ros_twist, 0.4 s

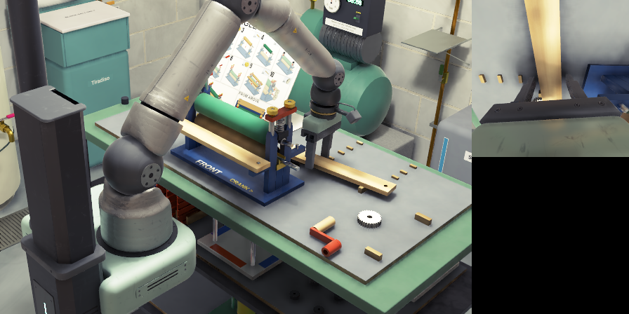R 571 -37 40, -6 -1 -100, -99 -13 6, 62. Base. Camera -645 -963 904, 62 61 -50, 71 -70 2

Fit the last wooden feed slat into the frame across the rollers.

twist: {linear: {x: 0.000, y: 0.000, z: 0.000}, angular: {x: 0.00, y: 0.00, z: 0.00}}
gripper: {position: 0.034}
cmd_vel: {linear: {x: 0.000, y: 0.000}, angular: {z: 0.000}}
